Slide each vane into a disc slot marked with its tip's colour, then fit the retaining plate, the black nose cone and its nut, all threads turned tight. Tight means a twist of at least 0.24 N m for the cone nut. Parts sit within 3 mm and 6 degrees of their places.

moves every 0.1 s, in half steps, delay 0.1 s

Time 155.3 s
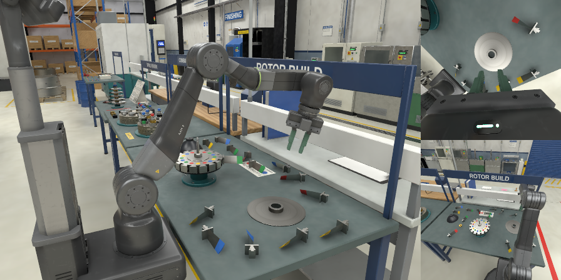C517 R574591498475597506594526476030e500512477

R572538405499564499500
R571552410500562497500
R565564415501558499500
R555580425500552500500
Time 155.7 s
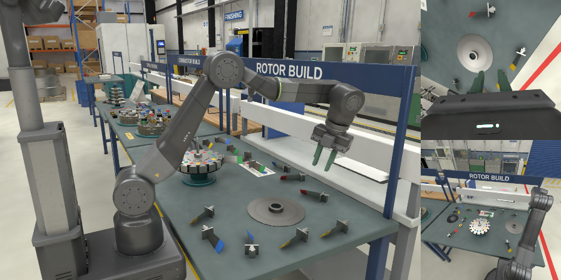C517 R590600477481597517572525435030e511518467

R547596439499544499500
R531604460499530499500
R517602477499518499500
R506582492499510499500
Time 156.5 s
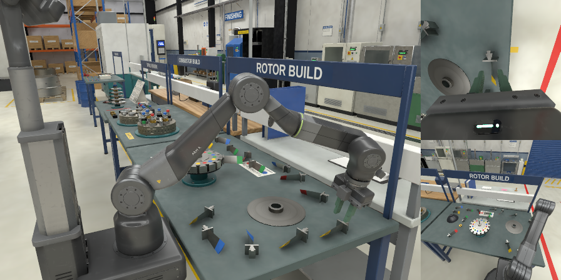C517 R601634463488597522543525413030e526533460

hold
hold
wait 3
R497496503
hold
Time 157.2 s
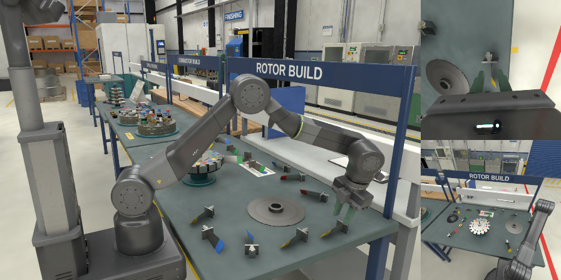C517 R601636463488597522543525413030e527534460

R497498503
hold
hold
R499512501
R500526503
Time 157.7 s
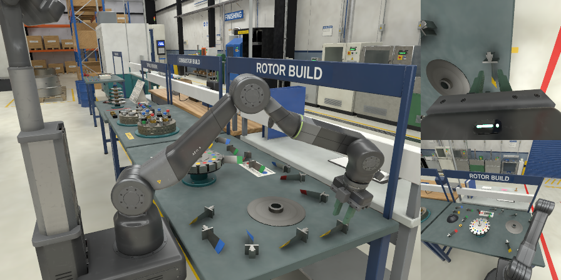C517 R601636463488597522543525413030e527533461

R499540507
R497546511
R494540511
R494526508
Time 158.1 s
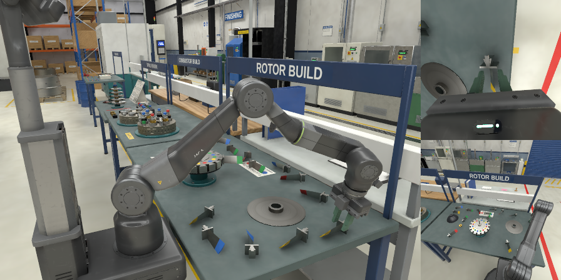C517 R601644465488597522543525413030e529537461

R494512503
hold
hold
R499498501500500500470
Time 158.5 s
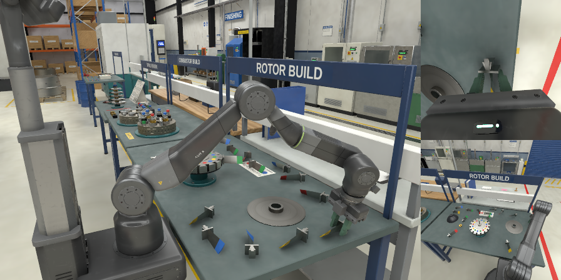C517 R601647465488597522543525413030e530538462

hold
hold
hold
hold
hold
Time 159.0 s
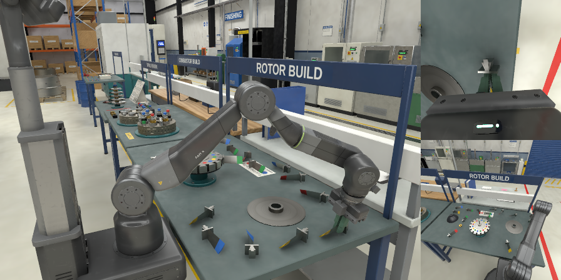C517 R601648466488597522543525413005e531539462

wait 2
R497476500
R493454501501496499500
R473438507501480499500
R445434515500460500500
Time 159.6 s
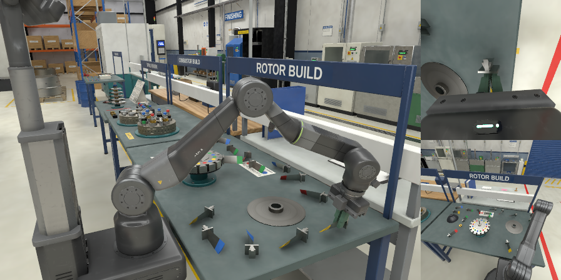C517 R600641466488597522546525415005e529536462

R415436525500436500500
R390446531499416501500
R377458535499406501500
R373464536499400501500
